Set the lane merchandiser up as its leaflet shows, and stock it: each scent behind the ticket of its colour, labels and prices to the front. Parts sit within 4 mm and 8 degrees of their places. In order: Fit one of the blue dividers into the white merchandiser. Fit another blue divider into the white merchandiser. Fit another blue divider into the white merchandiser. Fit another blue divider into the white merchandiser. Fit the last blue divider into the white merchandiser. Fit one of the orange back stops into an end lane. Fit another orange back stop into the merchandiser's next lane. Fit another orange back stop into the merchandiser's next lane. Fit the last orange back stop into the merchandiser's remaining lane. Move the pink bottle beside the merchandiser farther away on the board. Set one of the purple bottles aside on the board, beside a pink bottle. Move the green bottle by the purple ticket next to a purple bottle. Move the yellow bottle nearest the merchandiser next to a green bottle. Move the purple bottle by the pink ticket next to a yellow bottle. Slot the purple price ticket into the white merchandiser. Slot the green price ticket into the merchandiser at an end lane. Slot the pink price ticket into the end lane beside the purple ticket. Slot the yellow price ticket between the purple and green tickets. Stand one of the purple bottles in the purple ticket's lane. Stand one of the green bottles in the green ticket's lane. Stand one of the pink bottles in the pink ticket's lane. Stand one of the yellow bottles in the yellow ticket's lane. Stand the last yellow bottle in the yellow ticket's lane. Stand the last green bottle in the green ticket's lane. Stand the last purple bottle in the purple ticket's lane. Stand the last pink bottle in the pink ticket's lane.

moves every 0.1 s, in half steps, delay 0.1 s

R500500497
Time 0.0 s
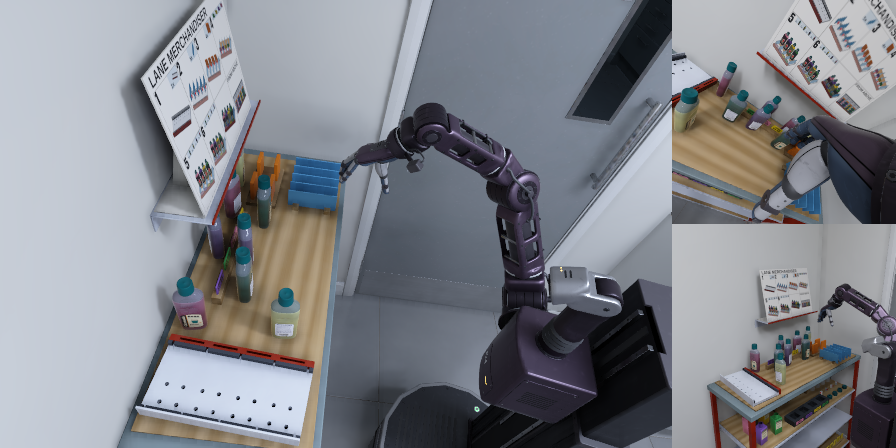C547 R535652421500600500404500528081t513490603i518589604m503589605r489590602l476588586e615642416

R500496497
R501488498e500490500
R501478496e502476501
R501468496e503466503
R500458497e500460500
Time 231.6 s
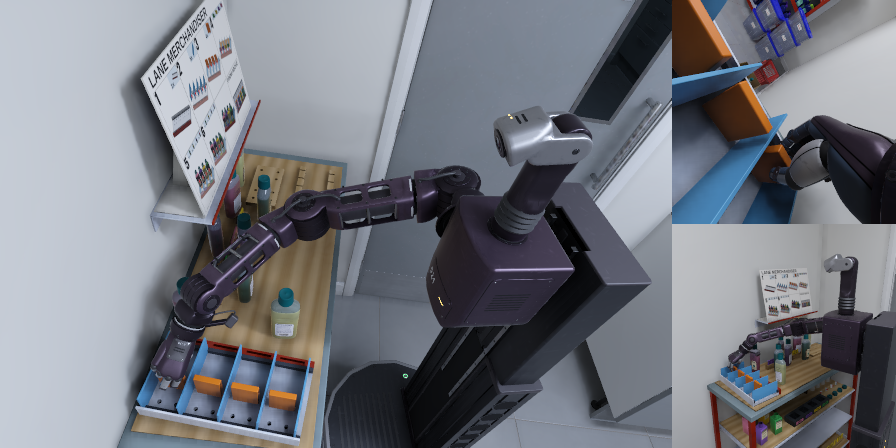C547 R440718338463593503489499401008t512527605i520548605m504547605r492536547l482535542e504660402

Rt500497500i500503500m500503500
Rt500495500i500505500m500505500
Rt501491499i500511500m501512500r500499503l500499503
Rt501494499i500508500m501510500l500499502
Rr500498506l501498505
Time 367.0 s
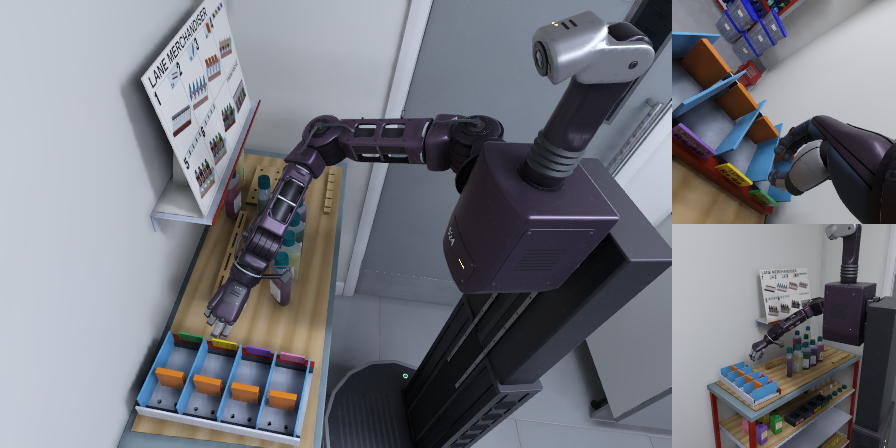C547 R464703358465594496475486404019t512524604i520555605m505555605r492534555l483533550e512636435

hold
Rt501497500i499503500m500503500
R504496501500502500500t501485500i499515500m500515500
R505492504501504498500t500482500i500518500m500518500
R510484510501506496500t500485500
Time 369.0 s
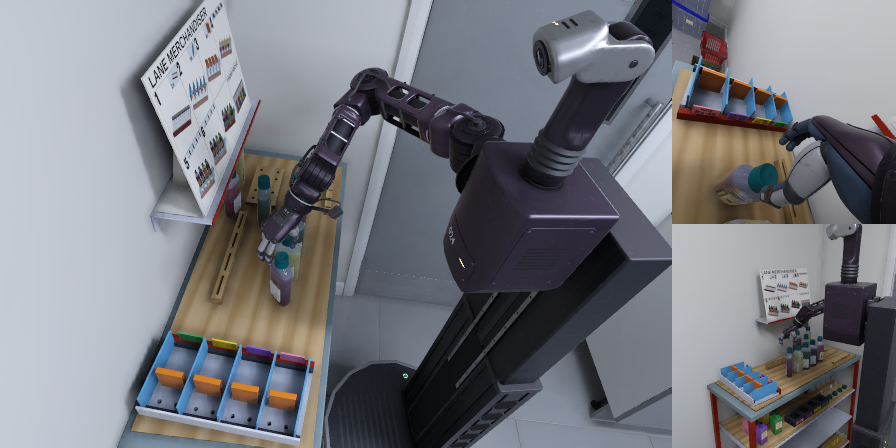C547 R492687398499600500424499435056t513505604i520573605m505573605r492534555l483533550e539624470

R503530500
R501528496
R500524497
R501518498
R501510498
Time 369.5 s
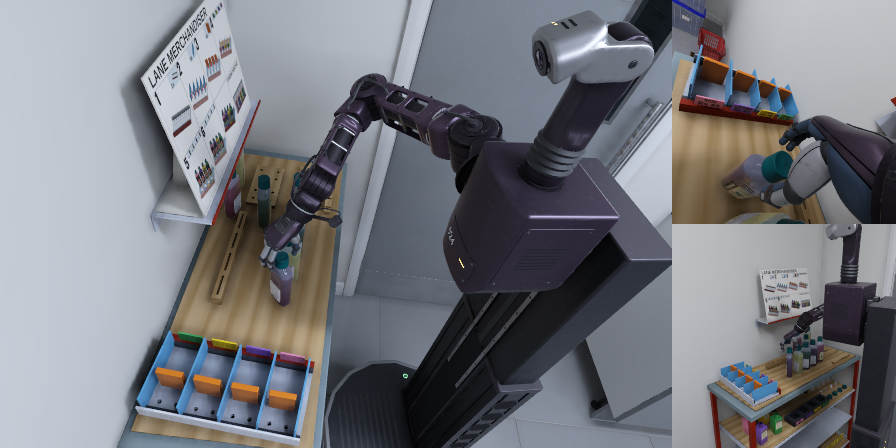C547 R492694398500600500423500436056t513505604i520573605m505573605r492534555l483533550e538627469

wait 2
Rt500504500i500497500m500498500
Rt500507500i500495500m500495500
Ri500495500
Rt500506500i500495500m500495500
Rt500504500i500495500m500495500
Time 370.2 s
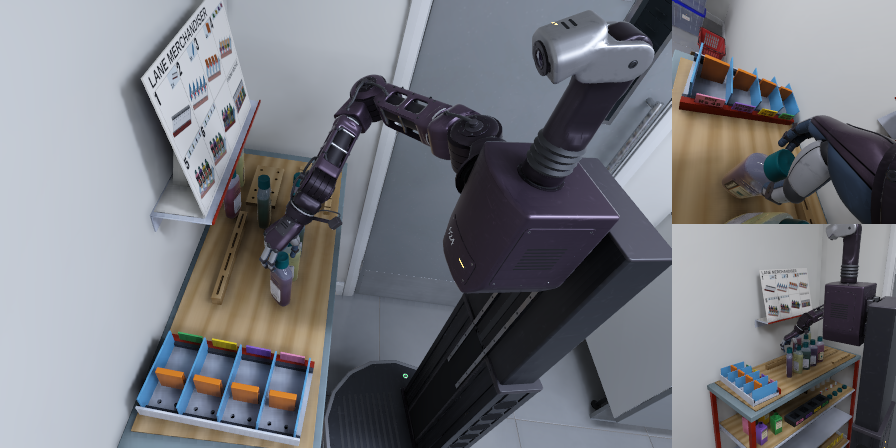C547 R492695398500600500423500436045t513511604i520568605m505569605r492534555l483533550e538627469

Rt500504500i500495500m500495500
Rt500504500i500495500m500495500
Rt500504500i500495500m500495500
Ri500495500m500495500
Rt500503500i500495500m500495500
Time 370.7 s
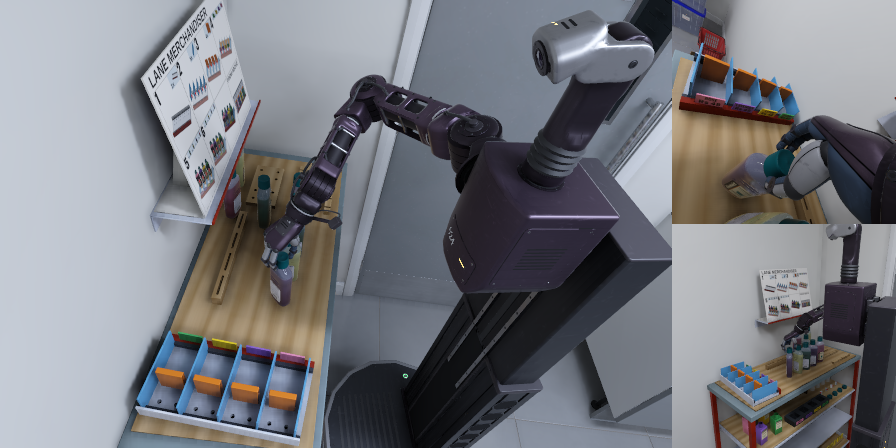C547 R492695398500600500423500436032t513516604i520561605m505562605r492534555l483533550e538627469

Rt500499500i500495500m500497500
Ri500495500m500500499
Rt500504499i499499499m500498499
Rt501512498i499498499m500495498r500500498l500500499
Ri499498499l500500498
Ri499496499r500500498
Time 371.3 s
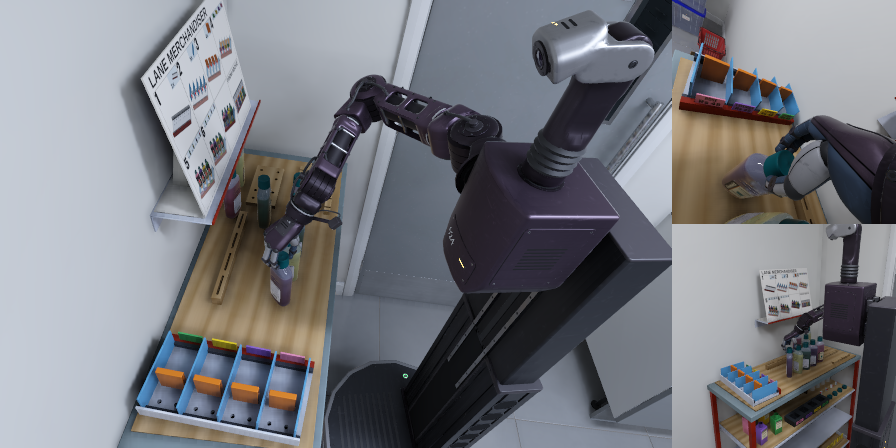C547 R492695398500600500423500436028t513518604i520558605m505559605r492534554l482533548e538627469

R501498498i499495499m500494499r500500498l500500498
R500496497t500510498r500500498l500500498
R500490497r500500498
R501486496t500511498m500494498r500500498l500500498
R502480494500498500500t500512498i500495499m500493498r500500498
R500472490500494500500t500513498r500500498l500501498
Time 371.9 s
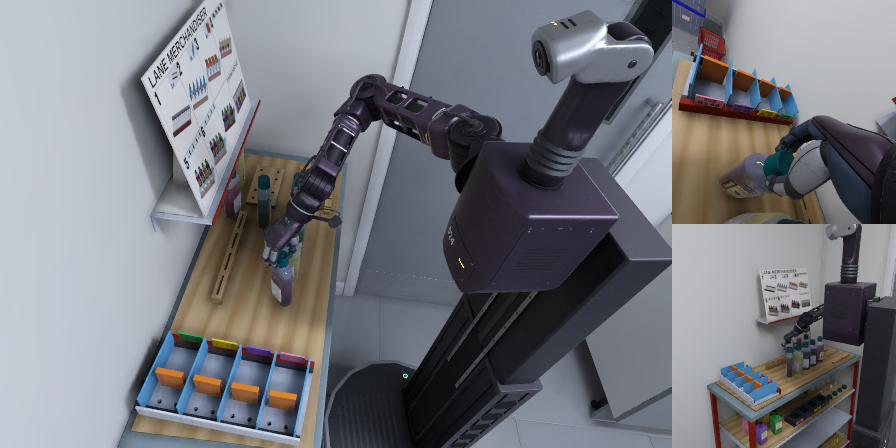C547 R492693398500600500423500436028t513517604i520557605m505559605r492534551l482533546e538626469

R497468482500490500500t501514497i499494498m499492497r500500498
R495468472500484500500r500501498l500501498
R492466465500478500500
R491462461500474500500m500492497l500501499e470476483
R492460457500472500500e465474479
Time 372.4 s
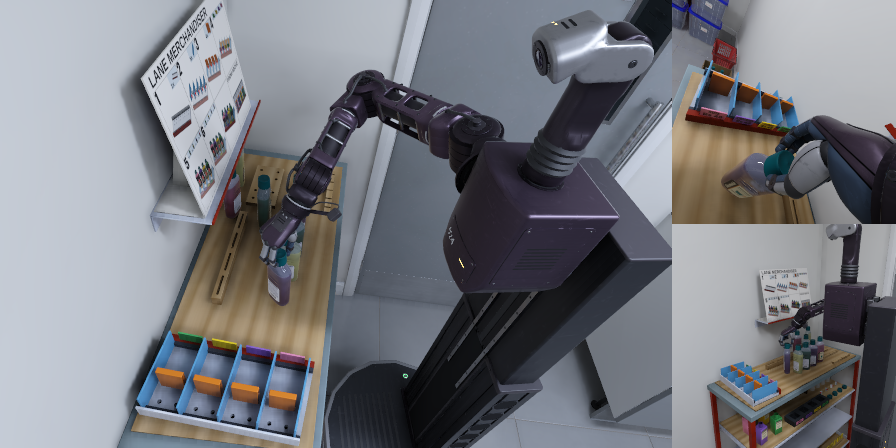C547 R490685392500600500433500426027t513518604i520557605m504559605r492535548l482535543e533622466

R491460451500470500500t500514497i500494499r500501499e464476475
R491464445500468500500
R489466441500468500500
R490470434500470500500
R489474426500470500500
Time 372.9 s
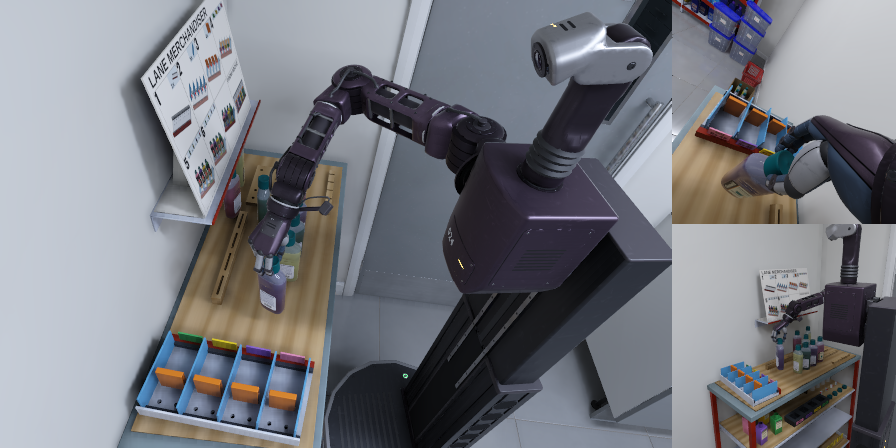C547 R487675378500600500457500410027t513518604i520556605m505559605r492536547l482535543e522617457

R488480417499474502500
R488484415499478502500
R489490413500484500500e455496426
R489494416500488500500e460496426
R488496423499490502500
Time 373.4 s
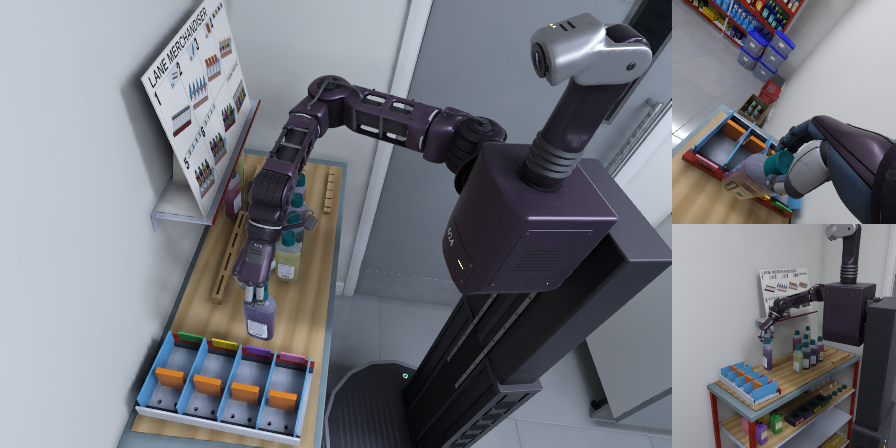C547 R483672356500600500477500403027t513518604i520556605m505559605r492536547l482535543e509617438

R491496433499490502500
R494506448502492501500
R496516461
R501526477499498502500
R502532491
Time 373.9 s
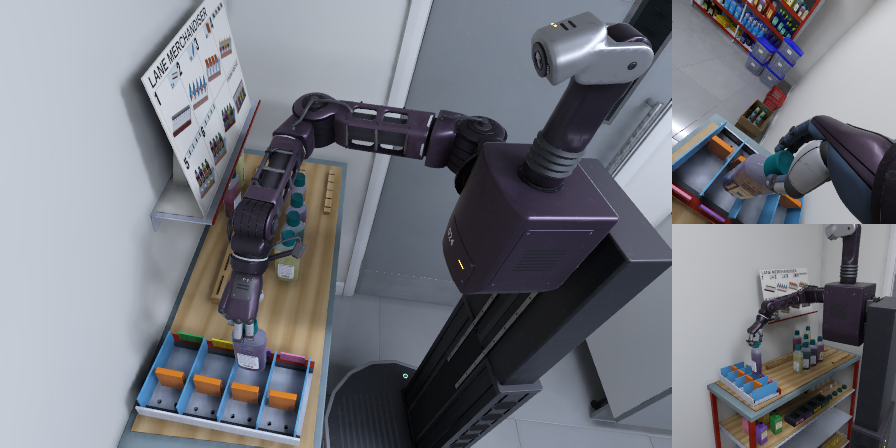C547 R481674342500600501483501401027t513518604i520556605m505559605r492536547l482535543e505620426

R503534500
R503534500
R501534498
R503532497
R504524498
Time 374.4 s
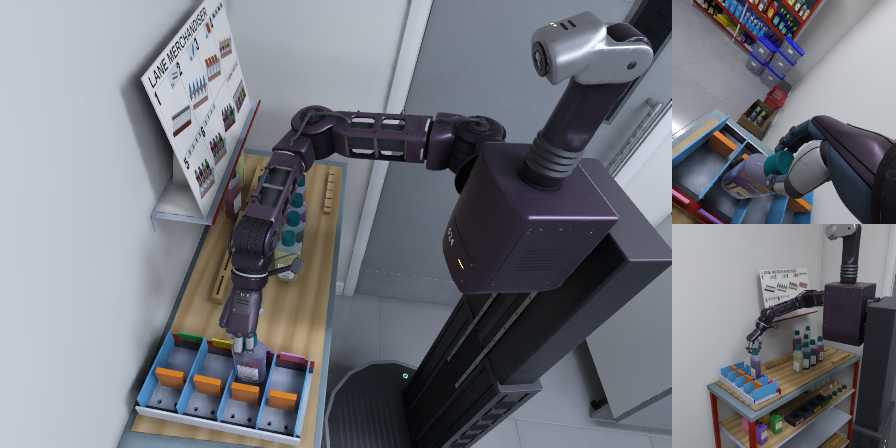C547 R480684342500600500484500401027t513518604i520556605m505559605r492536547l482535543e506626425

R504516498e499504494
R503508497e498498496
R503502497
hold
hold
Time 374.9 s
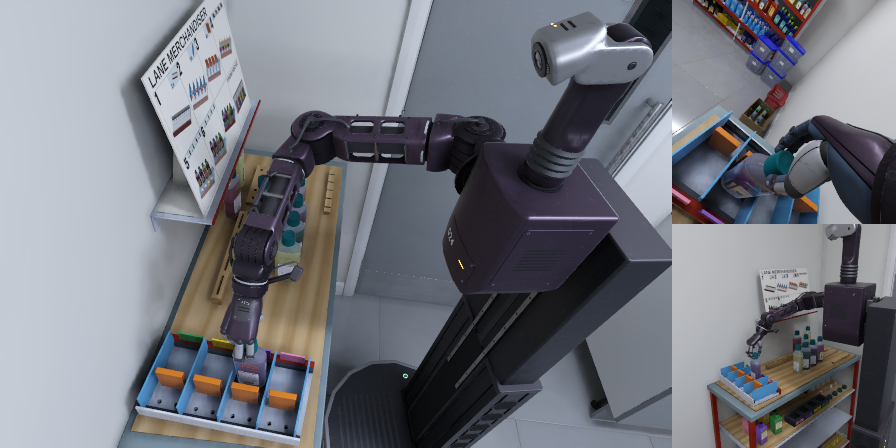C547 R481688341499600500484500401027t513518604i520556605m505559605r492536547l482535543e506627424

R501498496
R501498493
R500500487500498500500
R501502483
R503504481500498500500
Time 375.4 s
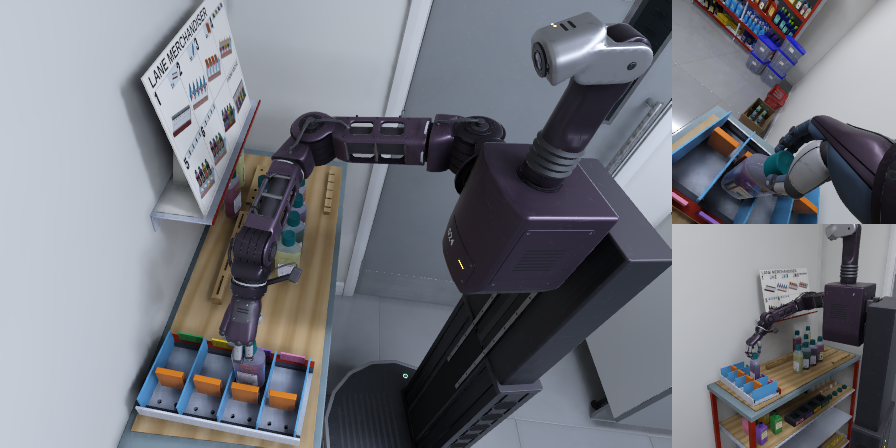C547 R480688340500600500484500401027t513518604i520556605m505559605r492536547l482535543e505627422

R503504484502498501500
R503504487
R504506493
R503506497
R501504498
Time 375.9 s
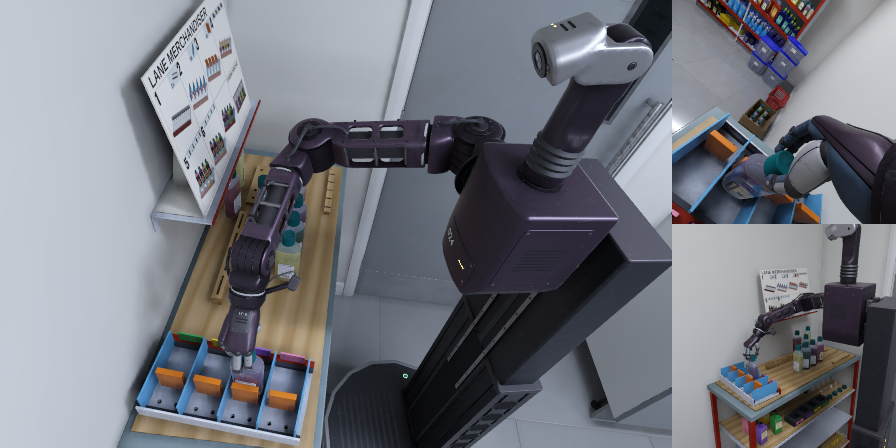C547 R480690337499600500485500401027t513518604i520556605m505559605r492536547l482535543e505628420

hold
hold
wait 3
R504500498
hold
hold
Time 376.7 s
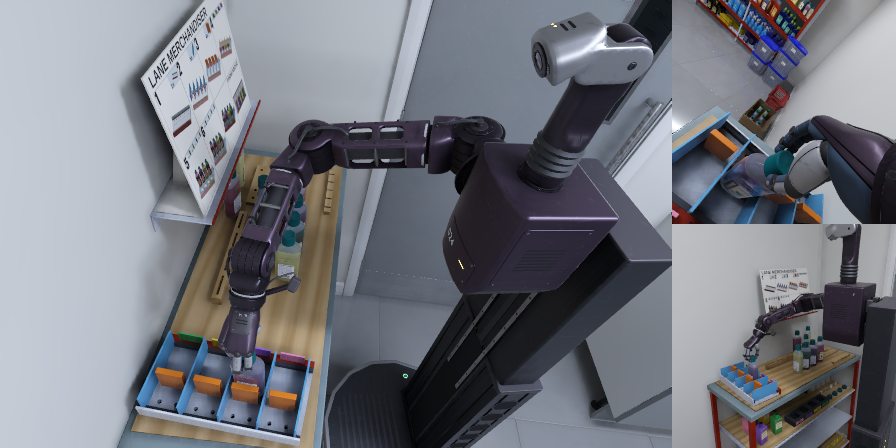C547 R480690337499600500485500401027t513518604i520556605m505559605r492536547l482535543e505629419

hold
R501496498
R500494500
R498494499
R498496499
hold
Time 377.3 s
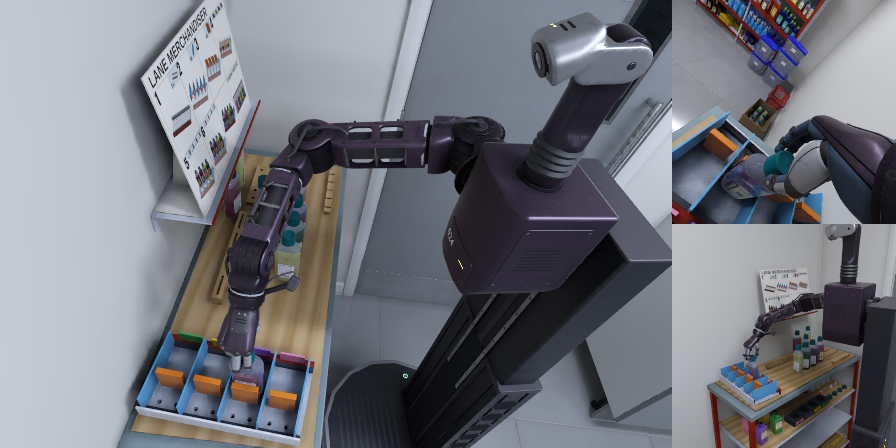C547 R480690337499600500485500401027t513518604i520556605m505559605r492536547l482535543e505628420

R503500497
hold
R503500497
hold
hold
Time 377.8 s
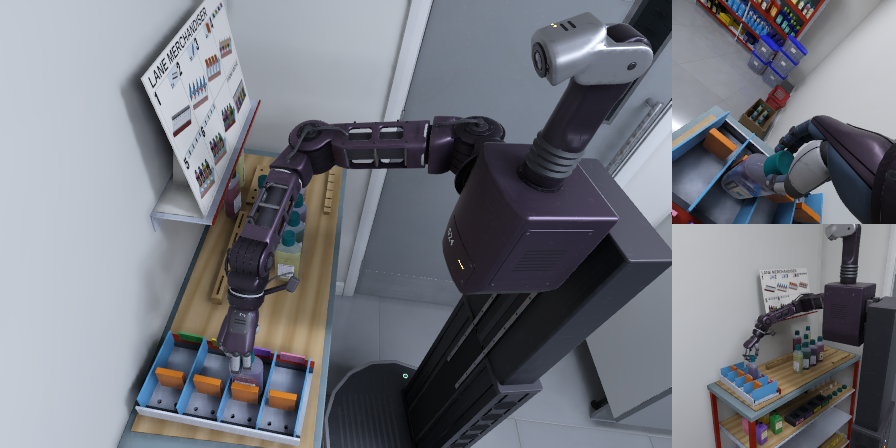C547 R480690337499600500485500401027t513518604i520556605m505559605r492536547l482535543e505629419

hold
R504500498t500507499i499498500m500495499
Rt501500500i500499500m500499500
Rt500498500i500502500m500502500
Rt500496500i500504500m500504500
Rt500491500i500513500m500511500r500500501l500500501
Rt500488500i500516500m500514500r500499504l500500503
Rt500491500i500512500m500510500r500499503l500499503
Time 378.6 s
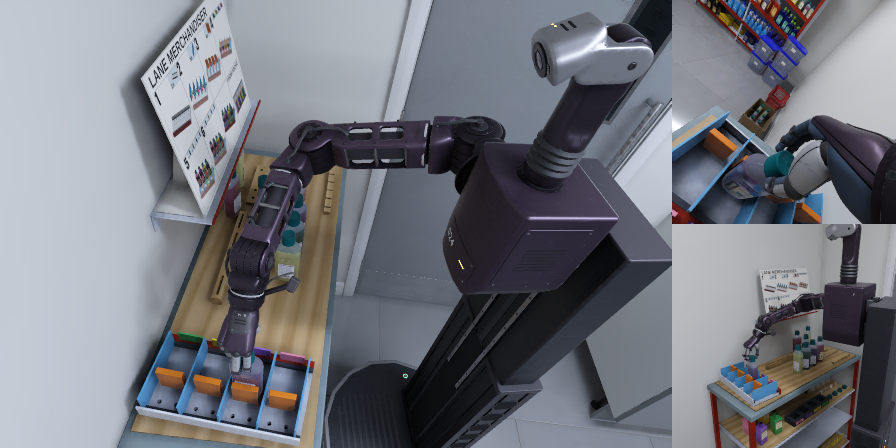C547 R480691337499600500485500401042t513511605i520565605m505566606r492536548l482535543e505629419

Rt500496500r500499505l501498505
Rr500499504l501498503
Rr500499504l500499502
Rm501500500l500500501
Rl500500502
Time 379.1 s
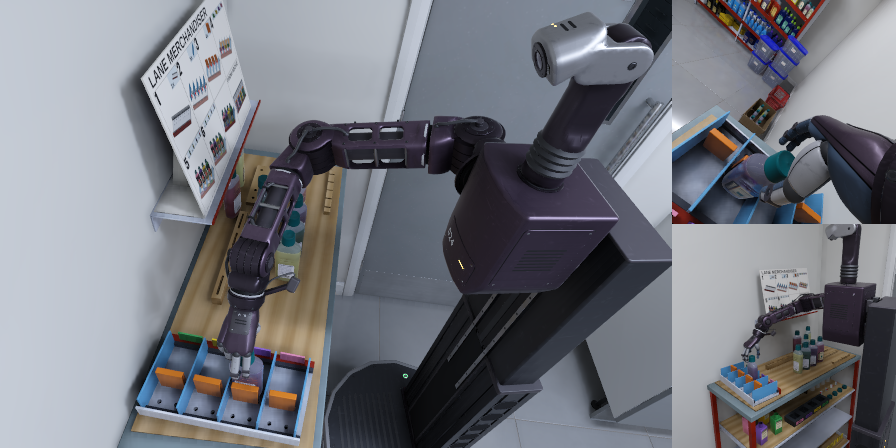C547 R480691337499600500485500401056t513505605i520573605m505573606r492534555l482533549e505629419

Rr500500501
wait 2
R501492498
R501484498
R501470498
R503460500
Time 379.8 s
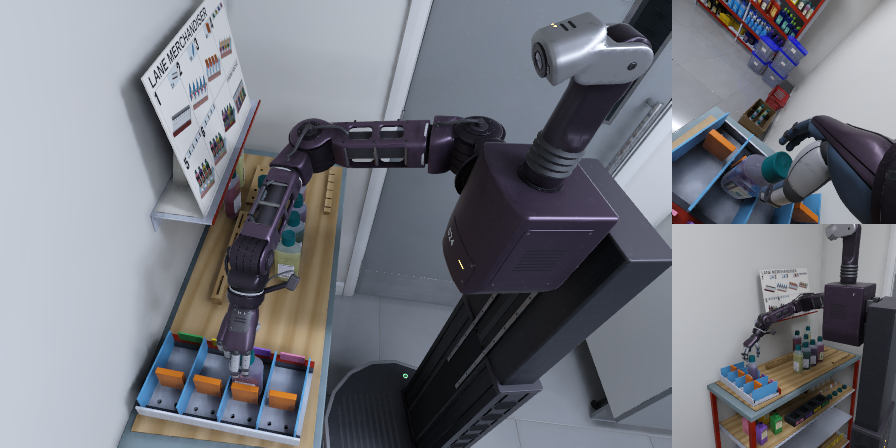C547 R480687337499600500485500401056t513505605i520573605m506573606r492534555l482533550e505627420

R503454513500504500500
R501456530500510500500
R497474557500518500500e511474556
R497494578500524500500e519482571
R498502590500526500500
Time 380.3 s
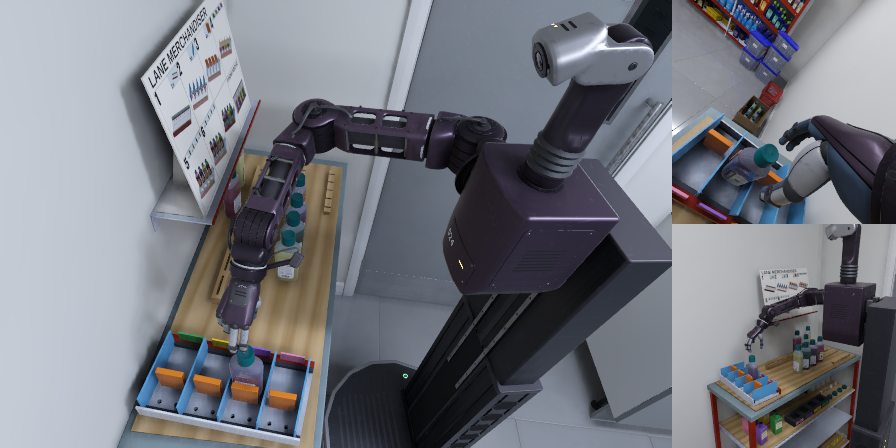C547 R479679349499600500473500404056t513505605i520573605m506573606r492534555l482533550e507621432

R499502592501526498500
R499502592501528498500
R500502591500528500500
R499500592500528500500
R498500590501528498500
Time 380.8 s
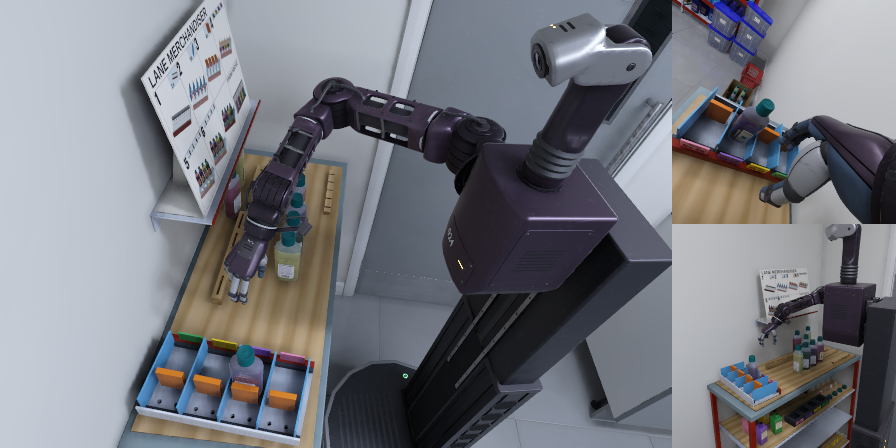C547 R478680374499600500450499414056t513505605i520573605m506573606r492534555l482533550e518620452

R498502587501532498500e546490554
R501504581500532500500
R503504572500532500500
R505504566500534500500
R507502560502534501500
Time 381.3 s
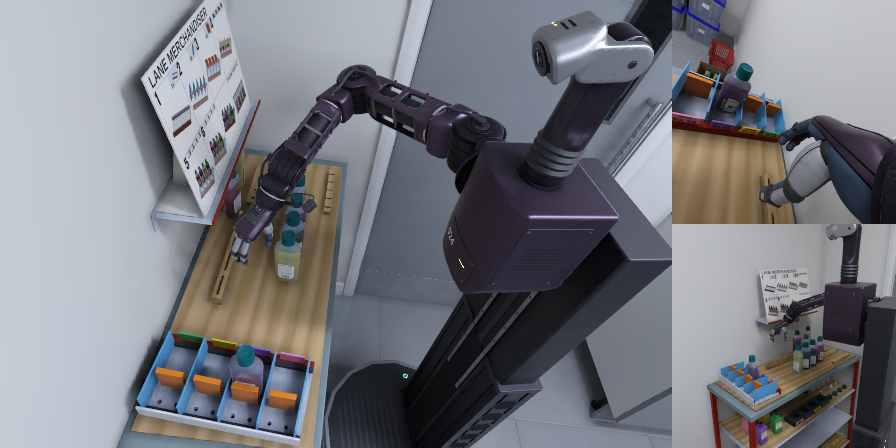C547 R478681396500600500426499433056t513505605i520573605m506573606r492534555l482533550e531620465

R508502556503534500500
R506500552501532498500
R505502551500532500500
R502502551500534500500
R502502551500534500500
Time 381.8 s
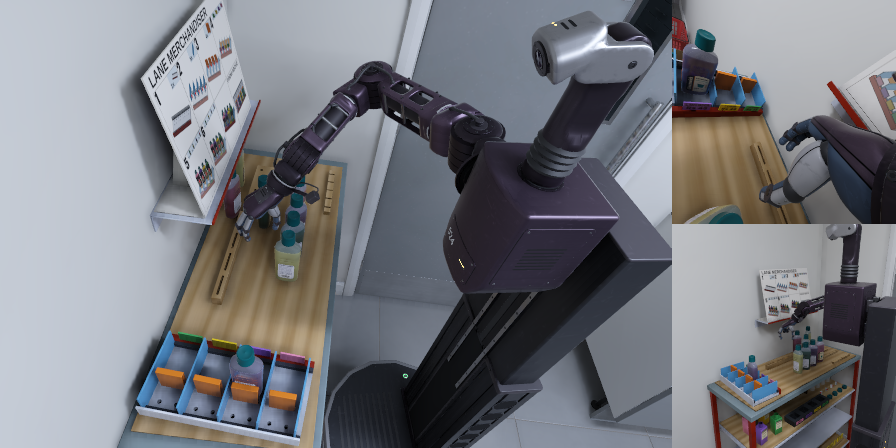C547 R479681411500600500409500458056t513505605i520573605m506573606r492534555l482533550e540620472

R502504554500534500500
R504502555500534500500
R507504555502532501500
R508504553502532501500
R506504552501534498500
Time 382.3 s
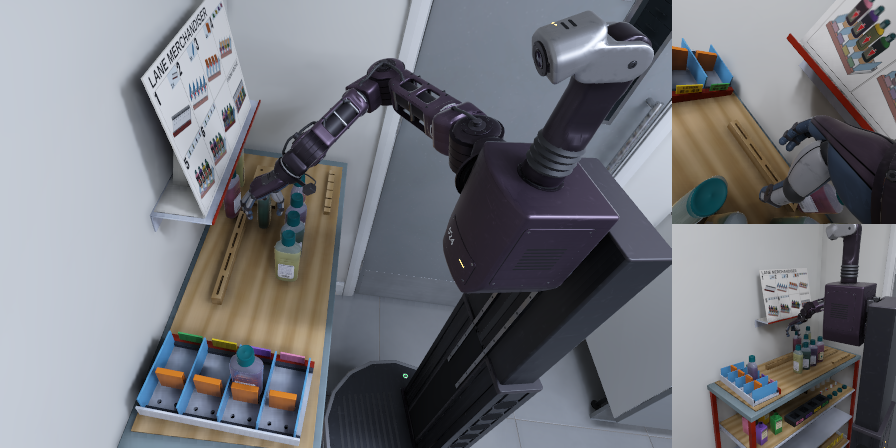C547 R480683426499600500401499488056t513505605i520573605m506573606r492534555l482533550e548619476

R503502552501534498500
R503502552500532500500
R503502552500532500500
R503502552500534500500
R504506555502532501500
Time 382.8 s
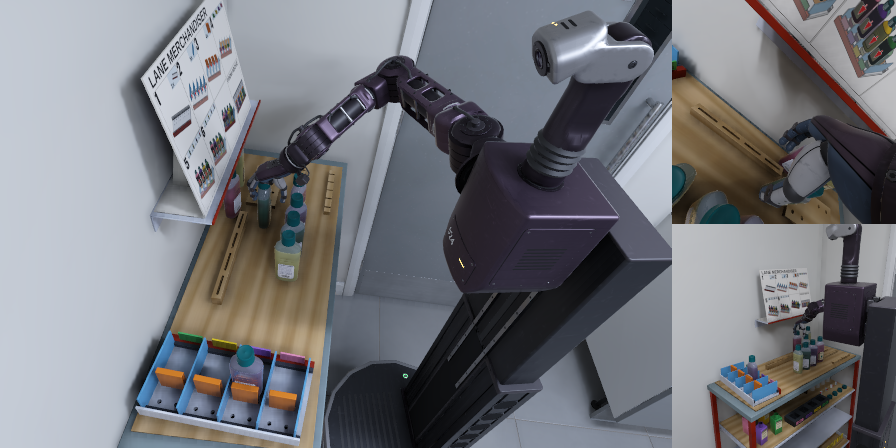C547 R481683441500600500402500520056t513505605i520573605m506573606r492534555l482533550e553618478

R496516559502526501500
R487524562501520498500
R480526559501512498500
R478526549
R482524537
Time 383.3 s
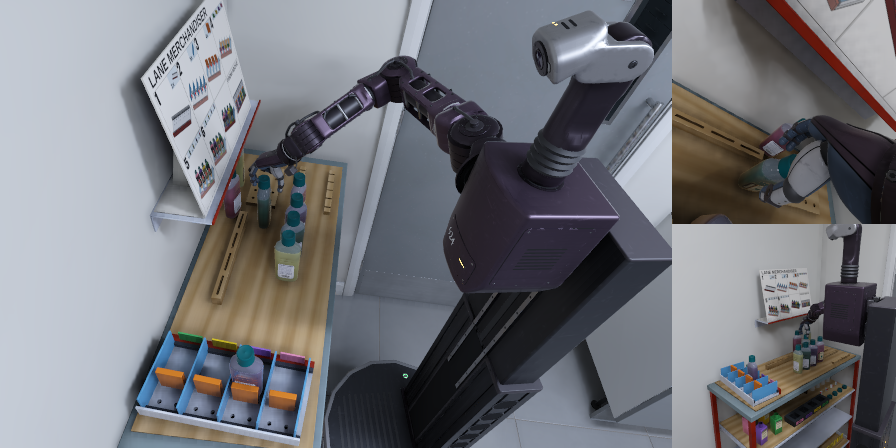C547 R477690457501600500406501534056t513505605i520573605m506573606r492534555l482533550e554619478

R490518528
R495516522
R499516517
R499512514
R498508512e496496499
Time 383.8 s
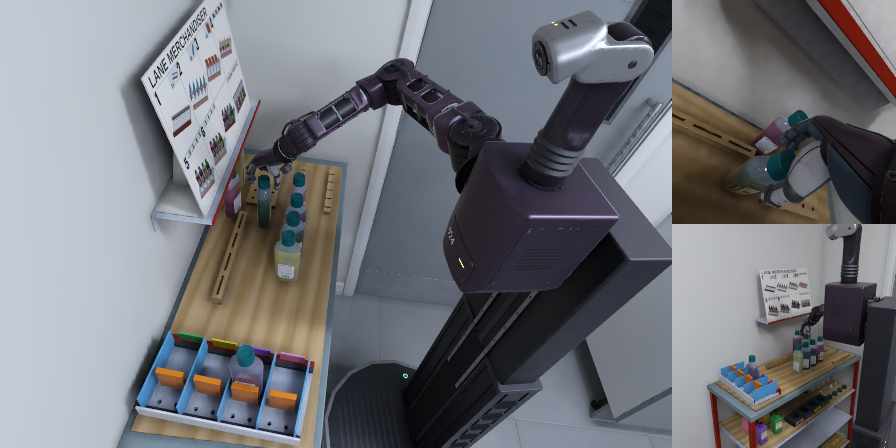C547 R475694463501600500406500534056t513505605i520573605m506573606r492534555l482533550e553620478

R499504504
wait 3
R501500498
Rt500504500i500495500m500495500
hold
Rt500504500m500495500
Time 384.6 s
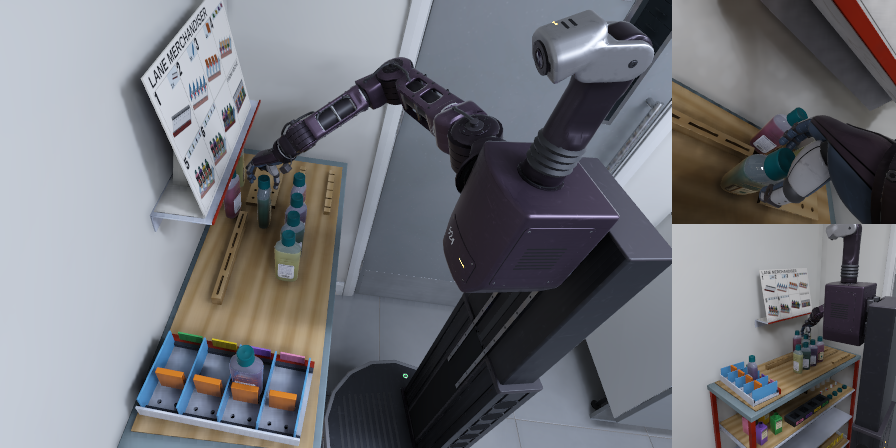C547 R475695464500600500406500534052t513506605i520571605m506571606r492534555l482533550e553620478

Rt500504500i500495500m500494500
Rt500504500i500495500m500495500
Rt500504500i500495500m500494500
Rt500504500i500495500m500494500
Rt500504500i500495500m500494500
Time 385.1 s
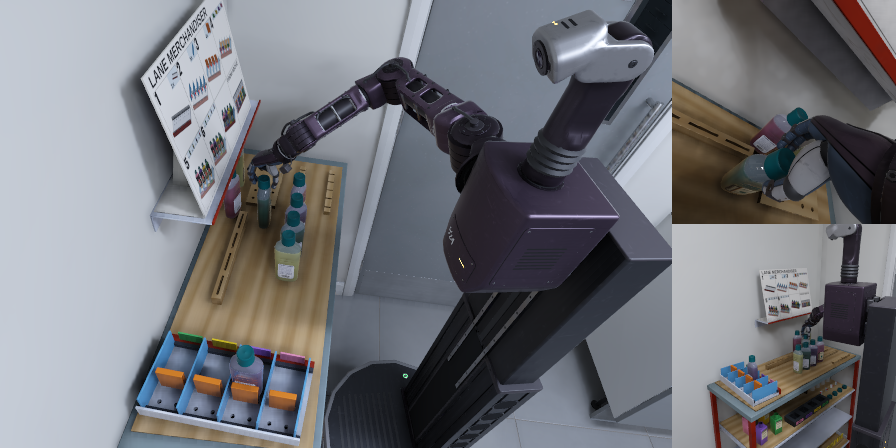C547 R475695464500600500406500534038t513512605i520564605m506563606r492534555l482533550e553620478

Rt500504500i500494500m500494500
Rt500505500i500494500m500494500
Rt499500500i500494500m500499500
Ri499494500m500500499
Rt500505499i499498499m500496498
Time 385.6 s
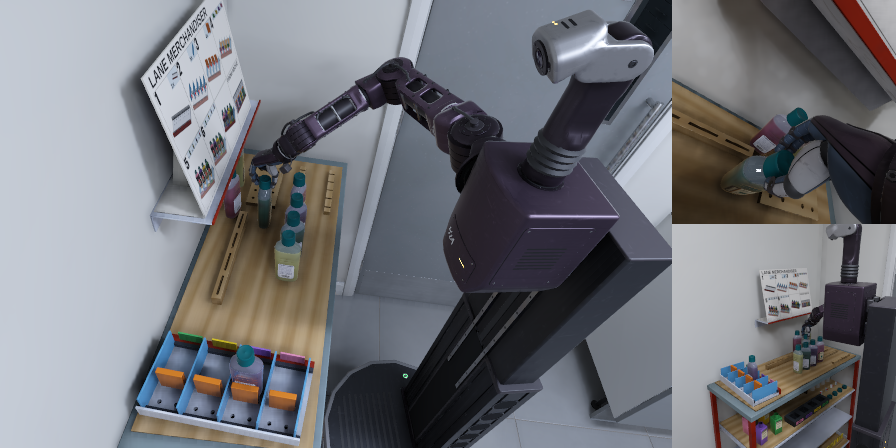C547 R475695464500600500406500534030t513514605i521556606m506558606r492534555l482533550e553620478

Rt501512498i499498499m499493498r500500498l500500499
Rt502513498l500500498
Rt502513498i499496499r500500497
Ri499495499m500493498l501500498
Rt500512498r500500498l501500498
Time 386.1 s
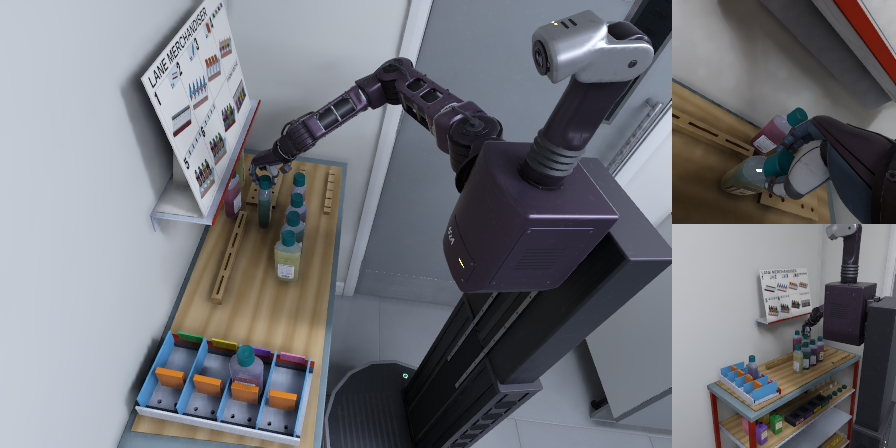C547 R475695464500600501406500534028t513516605i520556605m505557606r492534553l482533548e553620478

Rr500500498
Rr500500498l500500498
hold
Rr500500498l500500498
R500498497
hold
Rr499501498l500501499
hold
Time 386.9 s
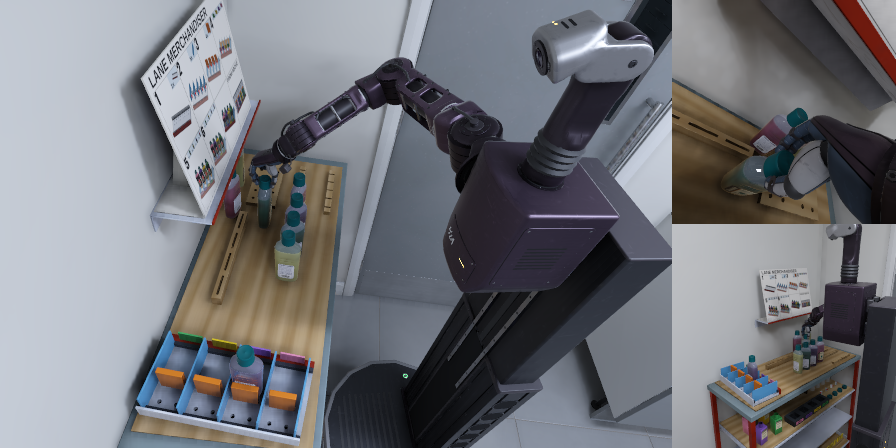C547 R475695464500600500406500534028t513516605i520556606m505557606r492534548l482534544e553620478

hold
R503496497
R503492497t499512498r500501499l500501499
R501488498
R501484498
R501480493500496500500t500513497m500492497r500501500
R504476485500492500500t501514497i500494498m500491497
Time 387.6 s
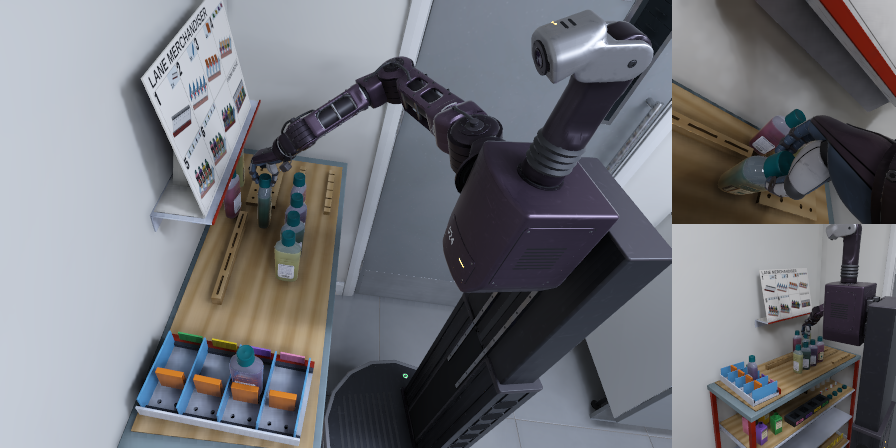C547 R475693464500600501406500534028t512516605i520556606m505557606r492535547l482535543e554619478

R505482478500486500500t501516497i500493498
R507490472500482500500m500490496
R510494466500476500500
R511496462500472500500
R510496451500470497500
